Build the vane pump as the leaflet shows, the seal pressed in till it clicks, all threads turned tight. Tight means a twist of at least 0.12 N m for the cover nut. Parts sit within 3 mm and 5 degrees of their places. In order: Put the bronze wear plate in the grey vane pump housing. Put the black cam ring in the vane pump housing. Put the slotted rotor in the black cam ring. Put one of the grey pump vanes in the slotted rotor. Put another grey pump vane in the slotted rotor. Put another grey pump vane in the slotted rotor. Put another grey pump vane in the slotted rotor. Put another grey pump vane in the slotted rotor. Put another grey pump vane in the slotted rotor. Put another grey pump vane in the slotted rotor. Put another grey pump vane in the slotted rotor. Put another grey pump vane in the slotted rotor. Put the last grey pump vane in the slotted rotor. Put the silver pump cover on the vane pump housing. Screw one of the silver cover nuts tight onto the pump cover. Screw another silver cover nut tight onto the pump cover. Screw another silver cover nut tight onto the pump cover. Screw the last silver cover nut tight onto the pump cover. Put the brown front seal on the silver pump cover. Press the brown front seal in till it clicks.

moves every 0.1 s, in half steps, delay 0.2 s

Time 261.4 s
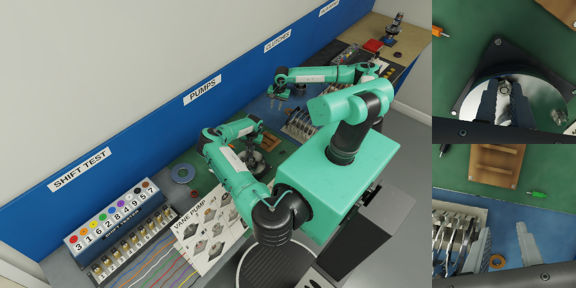C551 R576772538500600500408500540032e663698508 L537802486499600499589501454016e491705418

L503500497499618497500
L503500497499618497500
L503500497498618499500e509502504
L503500497498618499500
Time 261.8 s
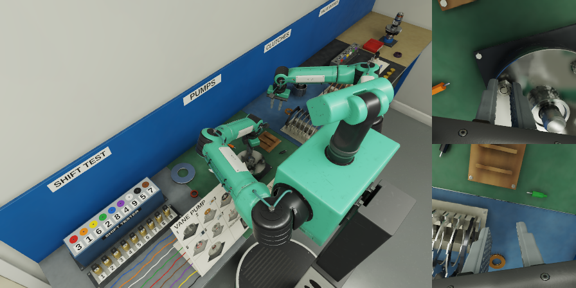C551 R576772538500600500408500540032e663698508 L537802486499600500525500403016e491705418

L503500497498618499500
L503500497498616499500
L504500495498616499500
L504500495498618499500
